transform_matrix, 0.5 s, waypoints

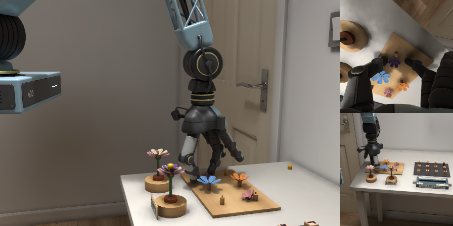R 600 -53 33, 3 3 -100, 75 66 4, 44, tips 0 -35 176, 30 122 160, 0 33 178, -30 122 159. Camera 468 -882 329, 5 98 -17, 100 -6 0
matrix: -0.663 0.748 0.029 0.600 0.748 0.663 0.025 -0.053 0.000 0.038 -0.999 0.033; gripper: 0.044; thumb: 0.000 -0.035 0.176; index: 0.030 0.122 0.160; middle: 0.000 0.033 0.178; ring: -0.030 0.122 0.159

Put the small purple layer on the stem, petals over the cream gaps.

matrix: -0.602 0.798 -0.001 0.603 0.798 0.602 0.008 -0.063 0.007 0.005 -1.000 0.031; thumb: 0.000 -0.034 0.176; index: 0.030 0.126 0.155; ring: -0.030 0.125 0.156
